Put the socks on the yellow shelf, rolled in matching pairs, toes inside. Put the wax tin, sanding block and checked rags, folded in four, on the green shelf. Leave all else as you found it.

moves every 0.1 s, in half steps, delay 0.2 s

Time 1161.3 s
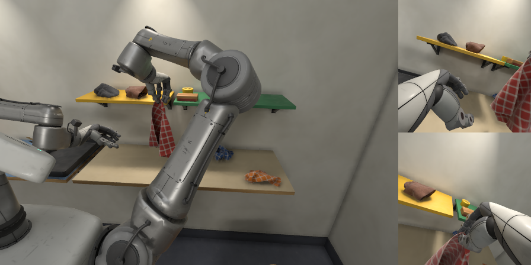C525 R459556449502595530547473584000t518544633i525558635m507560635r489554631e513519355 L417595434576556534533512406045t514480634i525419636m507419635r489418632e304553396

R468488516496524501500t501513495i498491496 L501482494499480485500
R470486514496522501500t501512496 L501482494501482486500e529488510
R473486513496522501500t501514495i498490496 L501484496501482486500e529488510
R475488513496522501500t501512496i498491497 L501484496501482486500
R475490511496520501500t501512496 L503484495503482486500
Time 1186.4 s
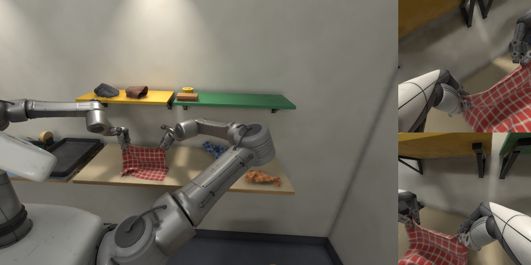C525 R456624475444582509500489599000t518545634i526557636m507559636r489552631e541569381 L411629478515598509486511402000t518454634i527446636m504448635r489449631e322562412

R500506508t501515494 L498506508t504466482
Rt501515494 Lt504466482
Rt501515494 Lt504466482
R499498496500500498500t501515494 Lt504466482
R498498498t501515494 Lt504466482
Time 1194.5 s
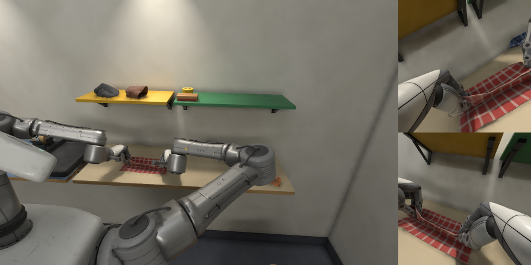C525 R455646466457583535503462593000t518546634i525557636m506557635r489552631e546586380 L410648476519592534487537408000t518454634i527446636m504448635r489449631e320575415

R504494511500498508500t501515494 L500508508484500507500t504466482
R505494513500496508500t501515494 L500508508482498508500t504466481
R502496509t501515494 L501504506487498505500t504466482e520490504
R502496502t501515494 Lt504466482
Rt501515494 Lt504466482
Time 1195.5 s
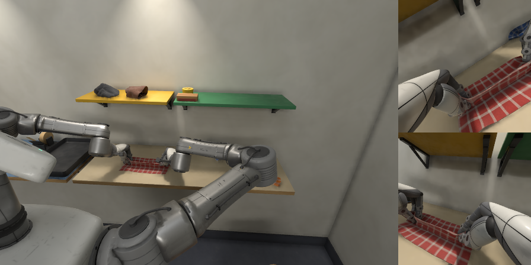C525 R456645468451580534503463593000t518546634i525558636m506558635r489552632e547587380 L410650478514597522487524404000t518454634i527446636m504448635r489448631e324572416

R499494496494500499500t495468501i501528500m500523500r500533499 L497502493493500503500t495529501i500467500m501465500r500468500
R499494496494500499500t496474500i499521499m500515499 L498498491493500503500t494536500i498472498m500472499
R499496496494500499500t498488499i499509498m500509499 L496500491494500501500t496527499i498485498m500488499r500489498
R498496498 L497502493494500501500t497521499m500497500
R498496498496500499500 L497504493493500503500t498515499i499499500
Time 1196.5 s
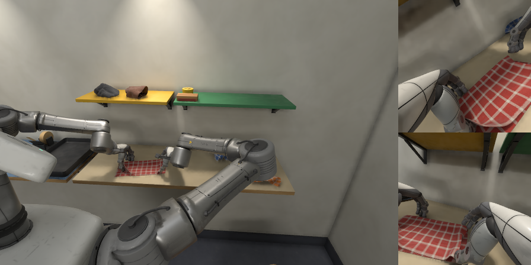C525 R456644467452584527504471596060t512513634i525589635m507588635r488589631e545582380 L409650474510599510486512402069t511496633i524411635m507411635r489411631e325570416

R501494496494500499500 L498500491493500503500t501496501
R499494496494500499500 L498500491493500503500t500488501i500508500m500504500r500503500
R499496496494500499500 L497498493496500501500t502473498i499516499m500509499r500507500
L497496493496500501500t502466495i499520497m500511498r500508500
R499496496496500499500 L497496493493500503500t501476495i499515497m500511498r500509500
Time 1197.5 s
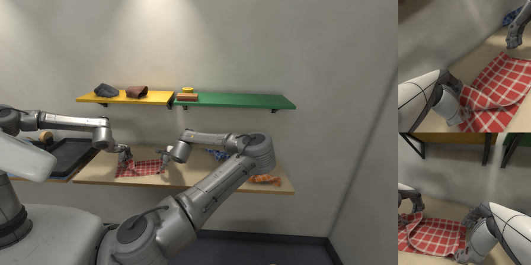C525 R456643466453586518504481598060t512513634i525589635m507588635r488589631e544576380 L409650471505600498486499401019t516466632i524433634m506429634r489428632e326570416

R498498498498500500500 Lt499503501r500505500
R498498498 Lm500502501
Lr500503500
Lt500501500
Li500501500m500501500r500503500
hold
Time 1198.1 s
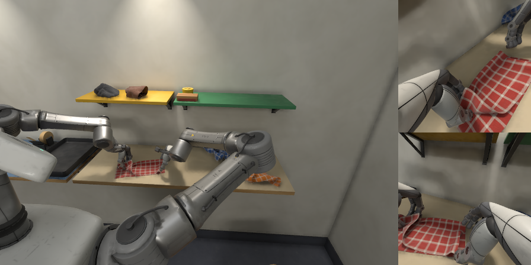C525 R456643465454587517503483598060t512513634i525589635m507588635r488589631e543575380 L409650470504600496486497401022t515471634i524433635m506432635r489437632e326570416

Lm500501500
hold
hold
L497496495498502500500
L498492491496504501500t499503501i501495501m500496500r500494500
L496488489493504503500t499507500i501488501m500489500r500487500
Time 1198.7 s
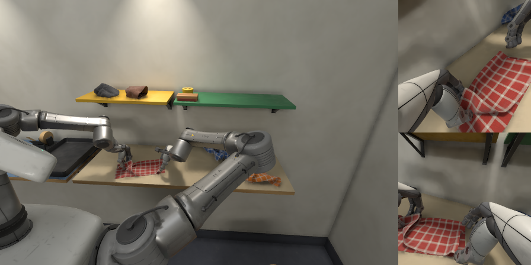C525 R456643465454587517503483598060t512513634i525589635m507588635r488589631e543575380 L409650470504600495485496401022t515472634i524434635m506433635r489439632e326570416

L497484487493506503500t498510501i500484501m500485500r500483500
L497486485493508503500t499508500i500487500m500487500
L495490483495508503500r500489500
L494494480495508503500
L493494476497508504500
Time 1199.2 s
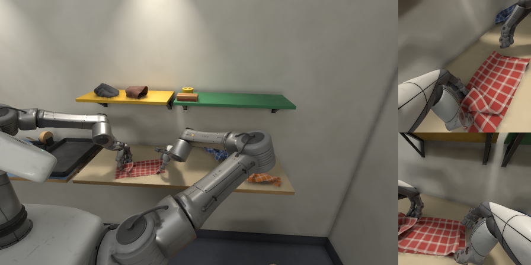C525 R456643465454587517503483598060t512513634i525589635m507588635r488589631e543575380 L408647467501599490480490403048t513482634i525417636m506417635r489420632e324569415

L489496473497510504500
L487498473497512504500
L484500470497510504500
L484498470498508502500
L484496468500508502500e484492490
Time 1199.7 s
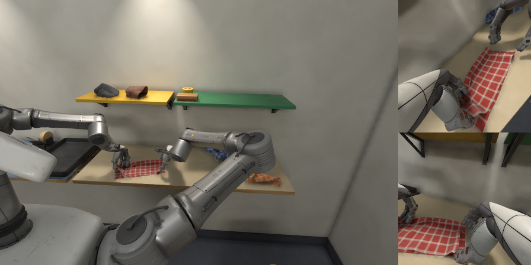C525 R456643465454587517503483598060t512513634i525589635m507588635r488589631e543575380 L405647460497599487471487405050t513482634i525417636m507416635r489416632e320568413

L482496468e484488488
L481494465
L479490465502500498500
L479484465505500497500
L479482463507500497500
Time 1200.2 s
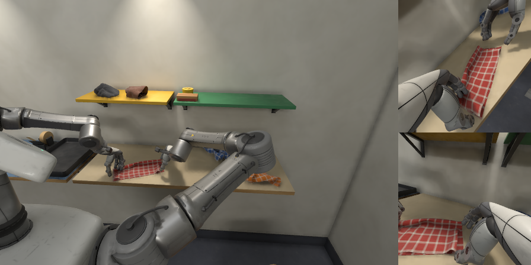C525 R456643465454587517503483598060t512513634i525589635m507588635r488589631e543575380 L401646452496599488468488406050t513482634i525417636m507416635r489416632e315565409

L480482467506502499500
L485486474504502499500
L491492486502500498500
hold
hold
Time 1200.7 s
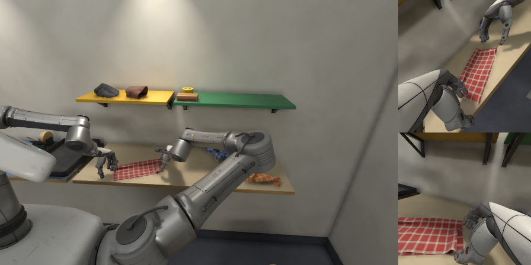C525 R456643465454587517503483598060t512513634i525589635m507588635r488589631e543575381 L396642445498600494467493406050t513482634i525417636m507416635r489416632e308562405

hold
R490496498498506498500 L485492493502500498500
R482494496497512495500 L470484488505502495500
R472490496496518491500 L455478482508504489500
R468488497494522491500 L445476478509504488500
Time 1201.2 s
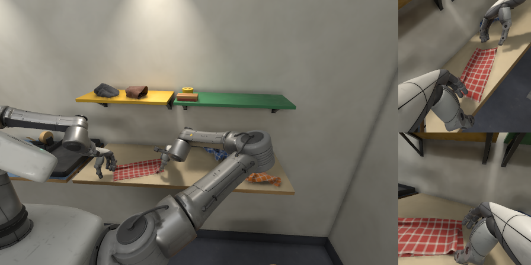C525 R455643466456588518507484598060t512513634i525589635m507588635r488589631e542575382 L394641444499600495467495406050t513482634i525417636m507416635r489416632e305561402

R466488497492526488500 L438472475509504488500
R464488496492526488500 L436470476509506486500e422506424
R460488498492528488500 L437470477509506486500
R460490498492528488500 L439472477509506488500
R460492498490528488500e422476549 L445476478506506489500
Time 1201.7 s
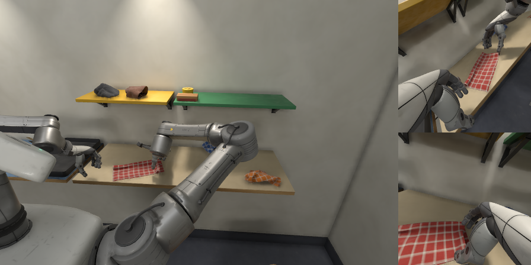C525 R446640465468593521528489595060t512513634i525589635m507588635r488589631e530570393 L379634439512599504462508408050t513482634i525417636m507416635r489416632e284563383

R462494498490528488500 L455480482504506491500
R460496498490526488500 L464484486502506492500
R458498497490526490500 L470488489501506494500
R454500494490528490500 L473486490499506496500
R452502494490528488500 L474486488499506496500
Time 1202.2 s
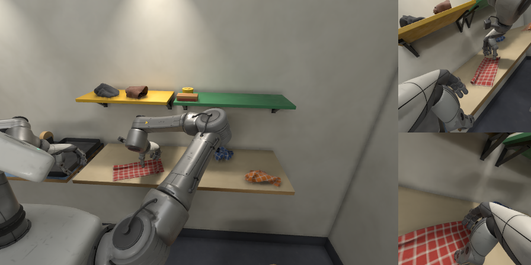C525 R436639465483597518551493586060t512513634i525589635m507588635r488589631e509566404 L367629435520598507458515410050t513482634i525417636m506416635r489416632e272567366

R450504494488528487500 L474488488499506496500
R450504494488530489500 L475490491499504496500
R452504494488528489500 L479490492501504496500
R455506492488524491500 L481490492501506496500
R458508493489522494500 L485492493
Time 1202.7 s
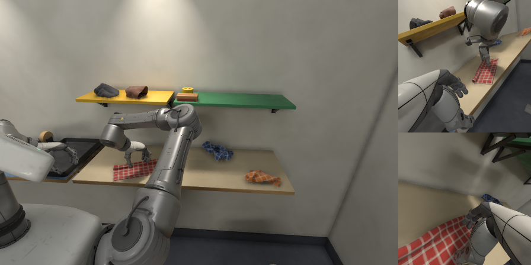C525 R423641463498599510571495570060t512513634i525589635m507588635r488589631e485566412 L360626432524597506455517412050t513482634i525417636m506416635r489416632e268570356

R466508495491518494500 L489494494498504498500
R477510495495512497500 L493494494
R484510497496508499500 L495496497500502498500
R493514496
R496520497
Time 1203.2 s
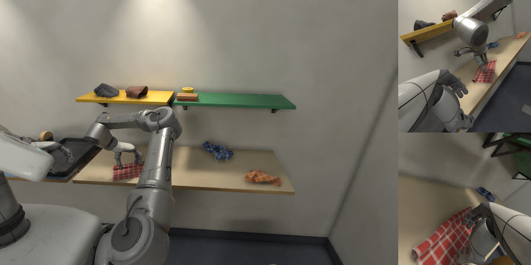C525 R415643462503600502581496559060t512513634i525589635m507588635r488589631e470570415 L357625431526596505452517414050t513482634i525417636m506416635r489416632e266571352

R498526498500500502500
R498528500
R498526500
R500520498
R503510496
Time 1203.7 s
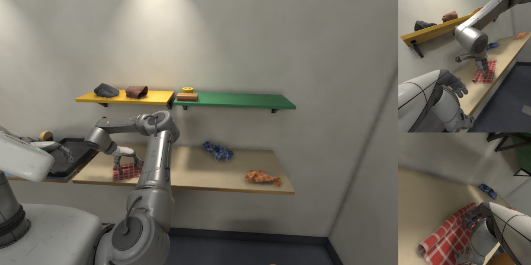C525 R414650462502600502581497559060t512513634i525589635m507588635r488589631e469574416 L357625431527596505452518414050t513482634i525417636m506416635r489416632e266571352

hold
L502498498
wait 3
L504498499
L506498499
hold
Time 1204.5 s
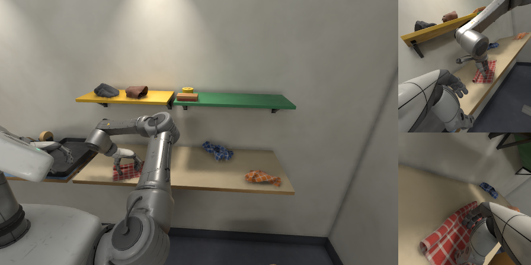C525 R414651462501600501581498559059t512513634i525589635m507588635r488589631e469575416 L357625431527596505452518414050t513482634i525417636m506416635r489416632e266571352

hold
Rt500501501
hold
R502504498500498498500
R505504497500494498500
R509506496500488498500
R511506496500486498500
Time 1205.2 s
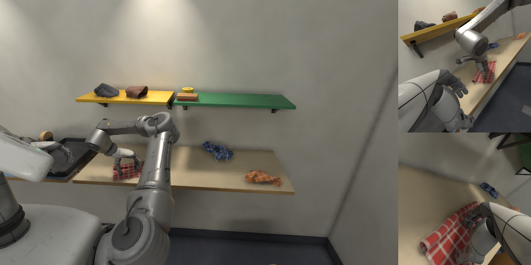C525 R414651462501600501580498560059t512513634i525589635m507588635r488589631e469575416 L357625431527596505452518414050t513482634i525417636m506416635r489416632e266571352

R513506497500482498500
R517506495502480498500
R520506494502476498500t500501499
R520506494502474498500
R520506494500472498500t500503499i500497500m500499500r500497500
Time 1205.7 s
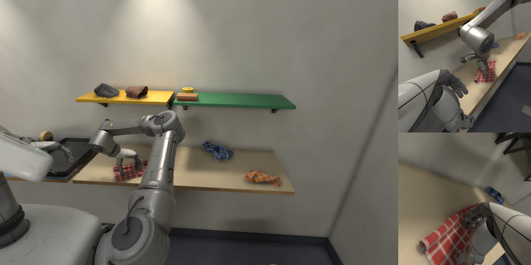C525 R417651462501600501569499572060t512512634i525589635m507588635r488589631e476573415 L357625431527596505452518414050t513482634i525417636m506416635r489416632e266571352

R522504494500470498500t500508500i499494500m500497500r500494500
R522504494502468498500t500506500i499495500r500493500
R522504492502468498500t500504500m500498500r500494500
R522504492502468498500t500502500m500498500r500495500
R520504494500468498500i500499500m500498500
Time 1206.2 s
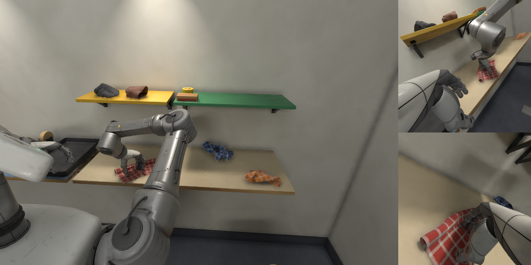C525 R421651460501600502547498588051t513518633i524584635m507585635r488582632e487571413 L357625431527596505452518414050t513482634i525417636m506416635r489416632e266571352

R520504492500468500500r500497500
R522504492502468500500m500499500
R522504490502466500500m500499500
R523504488500462498500i500499500r500499500
R523504488500462498500
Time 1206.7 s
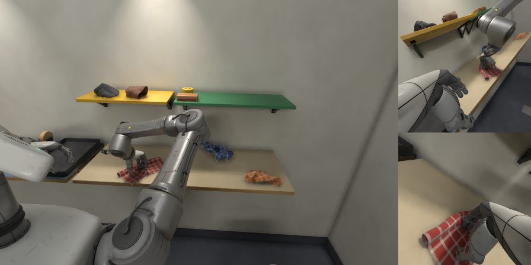C525 R426651459500600502520498598047t513519633i524583635m507583635r488578631e499570410 L357625431527596505452518414050t513482634i525417636m506416635r489416632e266571352

R522504490502464500500m500499500r500499500
R522504490502466500500r500499500
R521504490502468500500i501499500
R518504492500472500500
R514504493500478500500r500499500
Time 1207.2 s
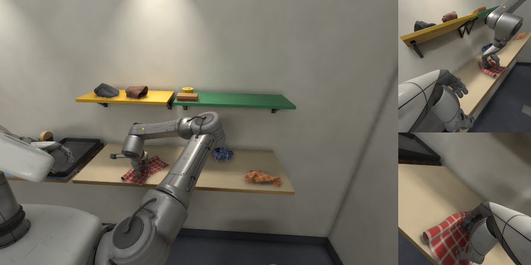C525 R430651457500600502491498600046t514520633i524582635m507582635r488577631e510570406 L357625431527596505452518414050t513482634i525417636m506416635r489416632e266571352

R511504494502486500500i500499500m500499500
hold
hold
Rt500499501
Ri500499500
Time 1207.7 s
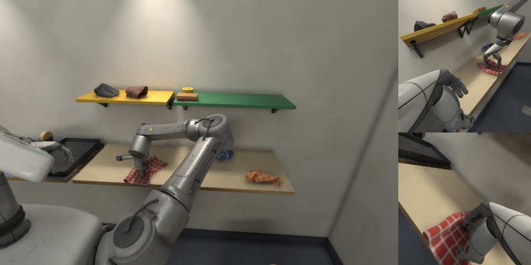C525 R432651456500600502477498597044t514521633i525581635m507581635r488576631e516571403 L357625431527596505452518414050t513482634i525417636m506416635r489416632e266571352

R503504495
R502504488m500499500r500499500
R501504484i500499500
R500504480t499498500r500498500
R502500482i500499500m500499500
R502494488502502500500i500499500
R501486494504504501500
